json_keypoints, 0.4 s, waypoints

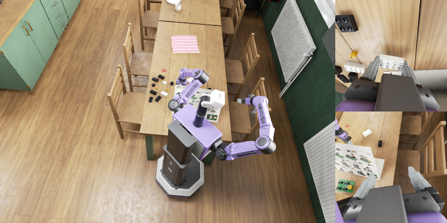R 505 -71 1091, 31 57 -76, 88 -48 0, 94. L 353 476 796, -18 -8 -98, 40 -91 0, 62. Base. Camera -642 -405 2431, 38 39 -84, 76 -65 4
{"right": {"points": [468.5, -139.3, 1182.4, 455.4, -43.8, 1091.1, 555.5, -98.3, 1090.8]}, "left": {"points": [374.6, 485.2, 914.1, 369.8, 438.0, 796.4, 336.6, 513.2, 796.3]}, "base": [0.0, 0.0, 0.000]}

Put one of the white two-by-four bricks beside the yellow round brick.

{"right": {"points": [468.5, -138.2, 1182.7, 455.4, -42.8, 1091.2, 555.5, -97.3, 1091.0]}, "left": {"points": [356.0, 519.3, 899.6, 344.0, 478.0, 781.8, 322.2, 547.0, 782.1]}}
